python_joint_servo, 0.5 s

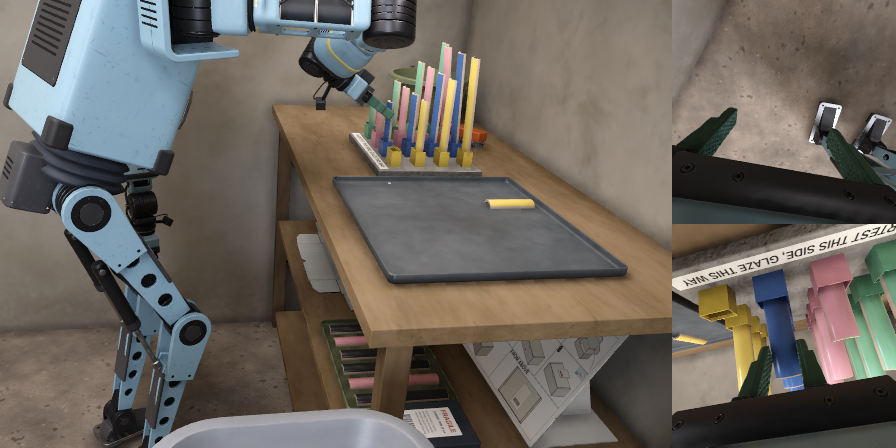R joints 114 37 -115 121 29 -94 -61, 536 -225 948, 73 -36 -58, 44 90 0, 31. L joints 40 28 -115 48 -161 17 -86, 143 322 378, 1 0 -100, 1 -100 0, 110. Torso joints 447. Base. Camera -475 -1332 1287, 58 72 -39, 80 -60 7
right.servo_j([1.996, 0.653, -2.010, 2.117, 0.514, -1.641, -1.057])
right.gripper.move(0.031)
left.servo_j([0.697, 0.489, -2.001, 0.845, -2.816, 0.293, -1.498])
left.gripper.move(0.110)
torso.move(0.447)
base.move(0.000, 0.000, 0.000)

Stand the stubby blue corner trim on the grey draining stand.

right.servo_j([1.936, 0.634, -2.036, 2.076, 0.456, -1.627, -1.022])
right.gripper.move(0.001)
